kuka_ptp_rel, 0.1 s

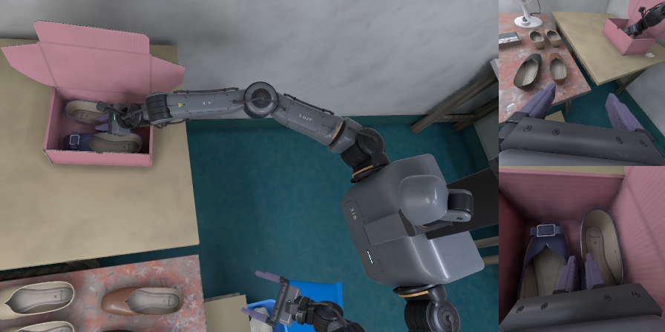R joints 92 41 -117 41 -39 -4 -75, 755 -584 58, 58 -33 -74, -22 -94 24, 19. L joints 92 54 -87 143 -49 -37 -54, 442 58 185, 66 -53 -54, -62 -78 0, 94. Torso joints 294. Base. Camera 719 7 1173, -34 -28 -90, -92 28 26

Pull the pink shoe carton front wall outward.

R: PTP_REL {A1 2.02, A2 1.23, A3 0.27, A4 2.69, A5 -1.73, A6 -1.10, A7 0.18}
L: PTP_REL {A1 0.00, A2 0.06, A3 0.01, A4 -0.02, A5 0.02, A6 0.05, A7 -0.07}
